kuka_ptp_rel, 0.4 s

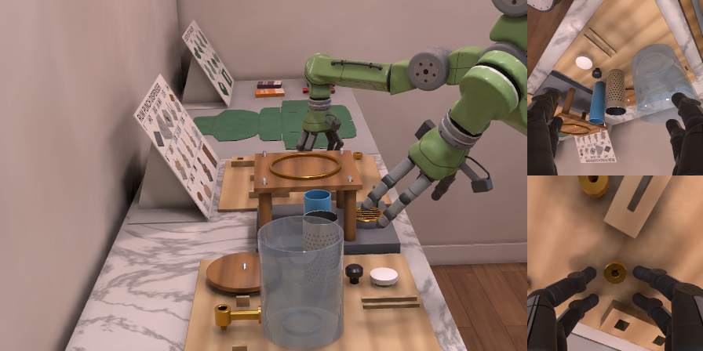R joints 42 8 62 22 36 -110 -26, 453 -532 28, 0 0 -100, 94 33 0, 42, tips 19 -29 147, 18 29 146, -18 29 146, -18 -29 146. L joints 29 -20 93 46 94 -143 -102, 512 272 242, 33 -47 -82, 82 57 0, 126, tips 18 74 146, 18 -74 147, -18 -74 147, -18 74 146. Torso joints 819. Base. Camera 904 1312 697, -15 -93 -35, -98 17 -4

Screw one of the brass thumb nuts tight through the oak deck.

R: PTP_REL {A1 -0.06, A2 -0.05, A3 0.00, A4 0.01, A5 -0.02, A6 0.04, A7 0.04}
R: GRIP(25.2)
R: SET_thumb({thumb_x 0.0, thumb_y 5.9, thumb_z -0.6})
R: SET_index({index_x 0.0, index_y -5.4, index_z 0.2})
R: SET_middle({middle_x 0.0, middle_y -5.1, middle_z 0.1})
R: SET_ring({ring_x 0.0, ring_y 5.1, ring_z 0.1})
